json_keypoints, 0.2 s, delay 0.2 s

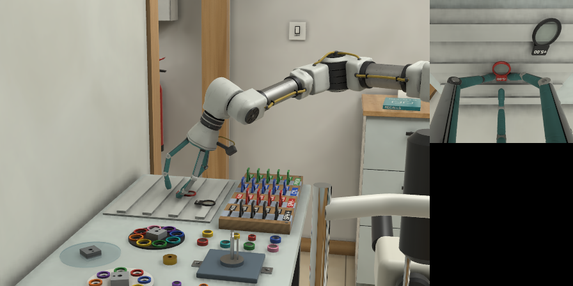R 768 -139 24, 44 3 -90, 40 89 22, 34, tips 0 -24 199, 20 12 199, -20 12 199. Base. Camera 244 1353 542, 26 -93 -24, -96 -27 0
{"arm": {"points": [715.2, -142.4, 132.0, 757.3, -163.0, 18.3, 778.7, -115.1, 30.3], "thumb": [0.0, -23.6, 199.1], "index": [20.1, 11.8, 199.4], "middle": [-20.1, 11.6, 199.4]}, "base": [0.0, 0.0, 0.000]}

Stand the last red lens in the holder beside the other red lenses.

{"arm": {"points": [715.1, -142.8, 130.5, 759.0, -159.6, 17.8, 776.9, -119.3, 27.9], "thumb": [0.0, -19.5, 199.1], "index": [16.1, 8.8, 199.4], "middle": [-15.9, 9.5, 199.4]}, "base": [0.1, 0.1, 0.000]}
